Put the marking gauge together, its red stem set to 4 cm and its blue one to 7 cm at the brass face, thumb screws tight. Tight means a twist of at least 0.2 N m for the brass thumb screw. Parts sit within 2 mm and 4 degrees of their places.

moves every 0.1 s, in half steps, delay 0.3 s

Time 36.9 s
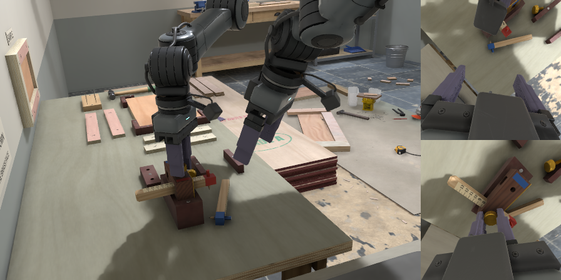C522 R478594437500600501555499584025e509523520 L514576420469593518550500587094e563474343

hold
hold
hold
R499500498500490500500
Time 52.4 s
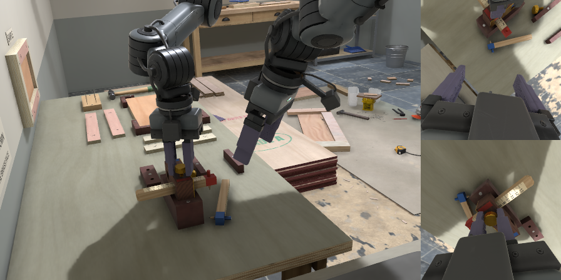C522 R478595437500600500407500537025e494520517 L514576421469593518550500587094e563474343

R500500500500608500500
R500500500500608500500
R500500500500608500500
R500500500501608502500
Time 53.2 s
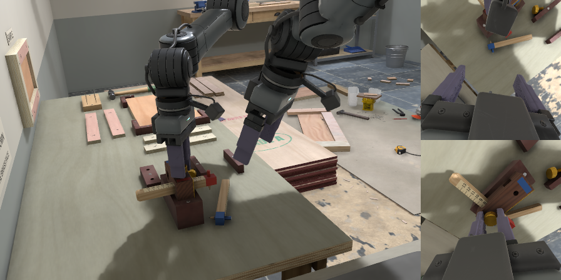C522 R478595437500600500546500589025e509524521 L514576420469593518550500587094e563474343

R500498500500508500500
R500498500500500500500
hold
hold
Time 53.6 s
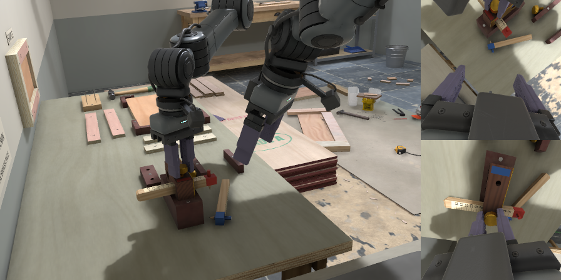C522 R478595437500600500576500565025e511524520 L514576420469593518550500587094e563474343

R499500498500474500500
R499500498500430500500
R498500501500400500500
R498500501500392500500e475496501
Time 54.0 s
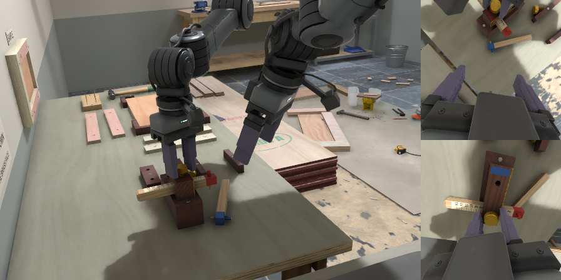C522 R478595437500600500571500571035e511524520 L514576421469593518550500587094e563474343

R500500500500392500500
R500500500500392500500
R500500500499392498500
R500500500499392498500
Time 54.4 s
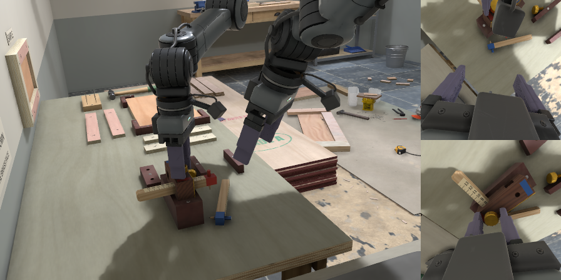C522 R478595437499600500499500600035e506523521 L514576420469593518550500587094e563474343

R500500500500394500500e460488484
R500500500502394499500
R498500501502392499500
R501500498500392500500
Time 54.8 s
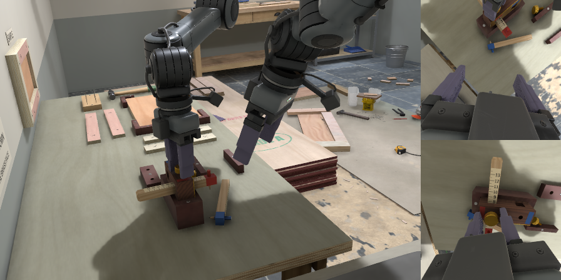C522 R478595437500600499425500566035e499521519 L514576421469593518550500587094e563474343

R500500500500392500500
R500500500500392500500
R500500500502392499500
R500500500502392499500
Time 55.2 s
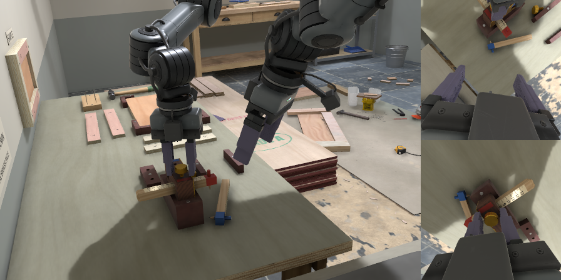C522 R478595437499600500401499489035e488517515 L514576421469593518550500587094e563474343

R500500500499392498500
R500500500499394498500
R500500500500392500500
R501498498500392500500
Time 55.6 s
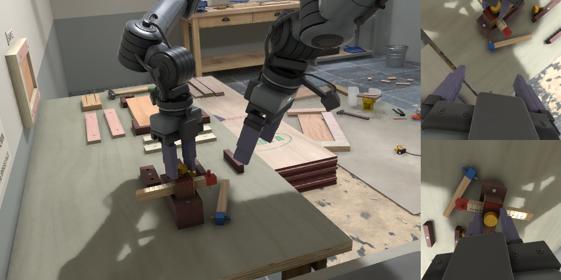C522 R478595437500600500441500419035e477511512 L514576420469593518550500587094e563474343

R500498500500392500500
R500500500500392500500
R500500500500392500500
R501500498500392500500
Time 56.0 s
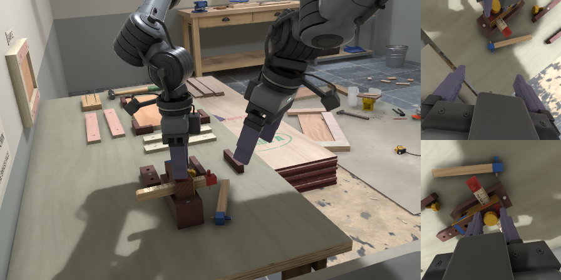C522 R478595437500600500520500402035e469504508 L514576420469593518550500587094e563474343

R500500500500392500500
R500500500502390499500
R500498500502390499500
R500498500500392500500
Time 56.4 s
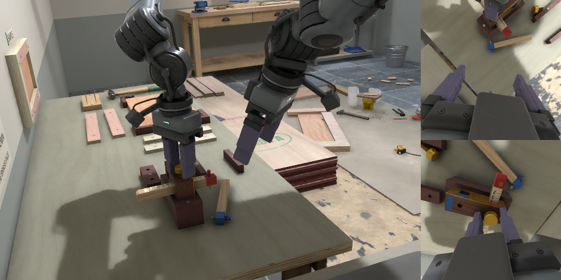C522 R478595437500600500586500449035e463497504 L514576420469593518550500587094e563474343

R500500500499392498500
R500500500500392500500
R499498498500392500500
R500500500500392500500
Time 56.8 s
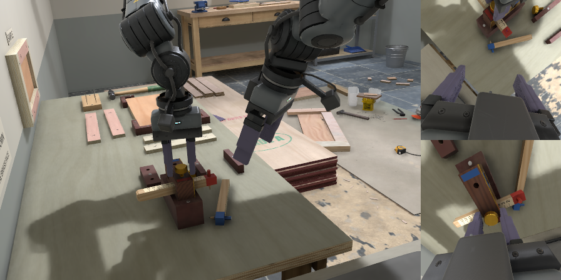C522 R478595437500600500595500530035e459489499 L514576421469593518550500587094e563474343

R500500500500416500500
R500500500499460498500
hold
R500500500500500500500
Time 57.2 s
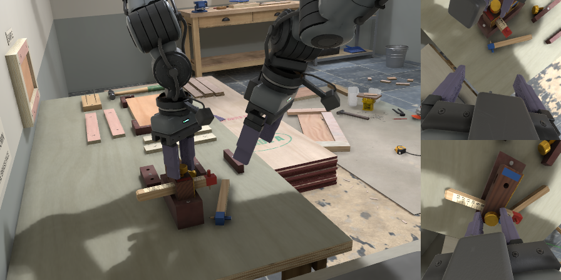C522 R478595437499600500549500587035e457481493 L514576420469593518550500587094e563474343

hold
R502484499
R500454500
R498444501500520500512
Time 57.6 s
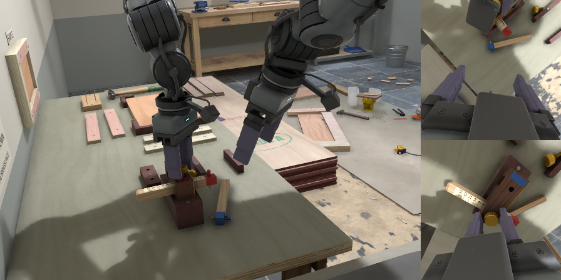C522 R478595437500600500545500589035e457481493 L514576420469593518550500587094e563474343

R502460501500556500500
R509480504502584499500
R514492505502594499500
R514498505500596500500
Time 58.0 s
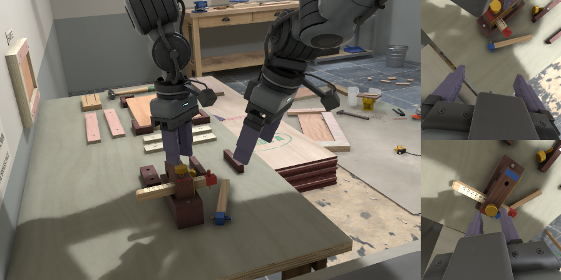C522 R478585437500600500562500579035e453478496 L513576420469593518550500587094e563474343

R514504505500598500500e515544525
R514508505500598500500
R516510506500596500500
R516514506501596502500
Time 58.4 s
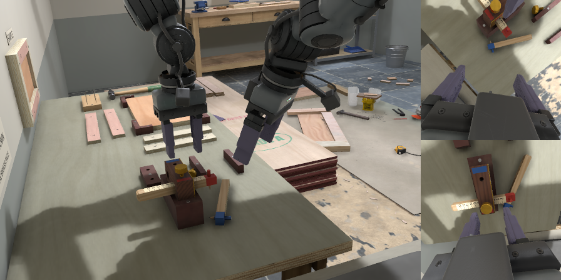C522 R481585438500600500598500517047e455486501 L514576421469593518550500587094e563474343

R516518506501598502500
R518522505500596500500
R516526506500590500500
R514526505500578500500
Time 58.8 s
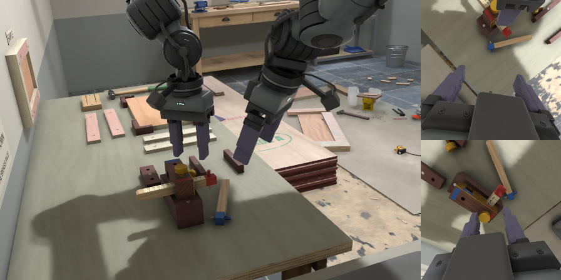C522 R485588440500600500584500446047e460495505 L514576420469593518550500587094e563474343

R513524503500562500500
R509518504500540500500
hold
R500502500
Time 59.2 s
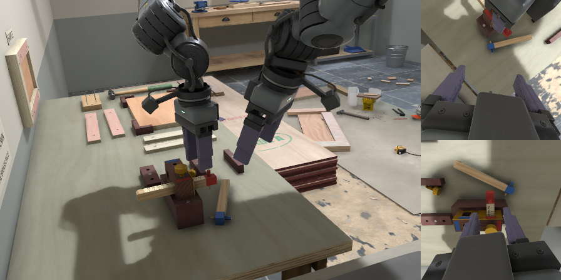C522 R488593441500600500539500408047e466502508 L514576421469593518550500587094e563474343

R498500499498500501500
hold
R500500500
R502510499
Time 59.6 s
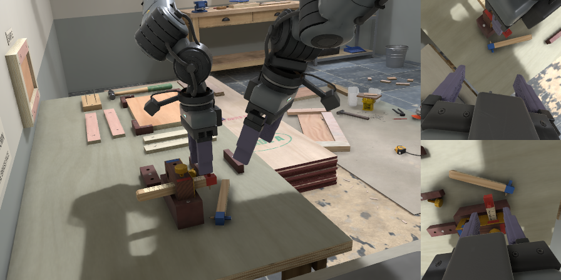C522 R488594441500600500532500405047e467503509 L514576420469593518550500587094e563474343

R500530500
R501542502
R502544499
R502534499
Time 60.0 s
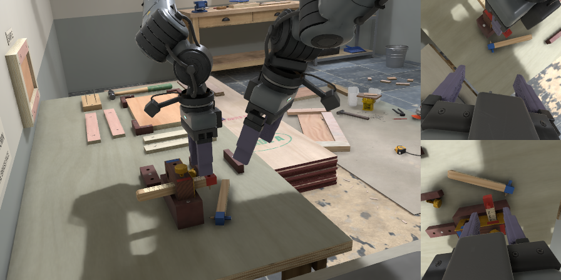C522 R488597441500600500532500405047e468504509 L514576420469593518550500587094e563474343

R500516500
hold
hold
R500500500500500500460
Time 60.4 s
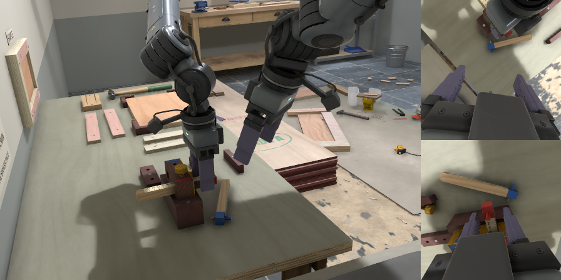C522 R489604441500600500532500405047e470505508 L514576421469593518550500587094e563474343

R498500501500500500460
R500500500500500500460
hold
R500500500500500500469
hold
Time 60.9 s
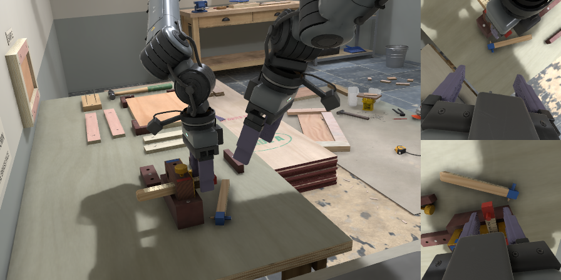C522 R488604441500600500532500405038e470505508 L514576421469593518550500587094e563474343

hold
hold
hold
hold
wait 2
